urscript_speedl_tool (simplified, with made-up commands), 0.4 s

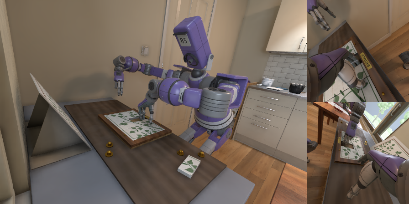R -201 253 975, 1 100 0, 20 0 -98, 96, tips 15 -11 123, 24 105 124, 6 105 125, -10 40 66. L 0 345 756, 11 98 -15, 65 -18 -74, 53, tips 15 -12 124, 24 -81 125, 7 -80 125, -10 -42 56. Base. Camera 383, 3 30 95, 99 -11 0

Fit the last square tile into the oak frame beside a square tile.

right: speedl(in_tool([0.000, 0.000, 0.000, 0.00, 0.00, 0.00]), a=5)
right: rq_move(0)
right: set_thumb([0.000, 0.000, 0.000])
right: set_index([0.000, 0.000, 0.000])
right: set_middle([0.000, 0.000, 0.000])
right: set_ring([0.000, 0.000, 0.000])
left: speedl(in_tool([0.000, 0.008, -0.046, 0.00, 0.00, 0.00]), a=5)
left: rq_move(111)
left: set_thumb([0.000, 0.000, 0.000])
left: set_index([0.000, -0.002, 0.000])
left: set_middle([0.000, 0.000, 0.000])
left: set_ring([0.000, 0.000, 0.000])
set_base([0.000, 0.000, 0.000])
